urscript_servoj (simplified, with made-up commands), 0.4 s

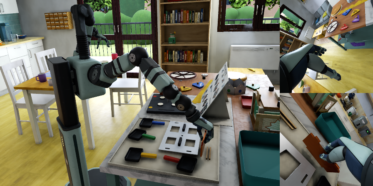R joints 152 51 -61 77 -20 -11 -16, 322 -735 933, 0 0 -100, 71 -71 0, 1, tips 14 30 105, 18 44 106, 3 43 104, -11 41 103. L joints 160 -7 -86 110 -78 -31 -15, 346 421 1201, 0 0 -100, -100 0 0, 81, tips 13 10 103, 18 -89 104, 3 -89 105, -11 -90 102. Torso joints 719. Base. Camera -368 -1379 1518, 46 81 -36, 86 -51 -5
right: servoj([2.6538, 0.8927, -1.0579, 1.3485, -0.3467, -0.1949, -0.2726])
right: rq_move(251)
right: set_thumb([0.014, 0.030, 0.105])
right: set_index([0.018, 0.044, 0.106])
right: set_middle([0.003, 0.043, 0.104])
right: set_ring([-0.011, 0.041, 0.103])
left: servoj([2.8002, -0.1239, -1.4940, 1.9146, -1.3592, -0.5421, -0.2553])
left: rq_move(0)
left: set_thumb([0.013, 0.010, 0.103])
left: set_index([0.018, -0.089, 0.104])
left: set_middle([0.003, -0.089, 0.105])
left: set_ring([-0.011, -0.090, 0.102])
set_torso([0.719])
set_base([0.000, 0.000, 0.0000])

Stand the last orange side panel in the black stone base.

right: servoj([2.6843, 0.7088, -1.1357, 1.5889, -0.5776, -0.1692, -0.4519])
right: rq_move(254)
right: set_thumb([0.014, 0.044, 0.100])
right: set_index([0.017, 0.035, 0.102])
right: set_middle([0.003, 0.042, 0.104])
right: set_ring([-0.010, 0.039, 0.101])
left: servoj([2.7991, -0.1243, -1.4934, 1.9154, -1.3586, -0.5408, -0.2557])
set_base([0.000, 0.000, -0.0002])
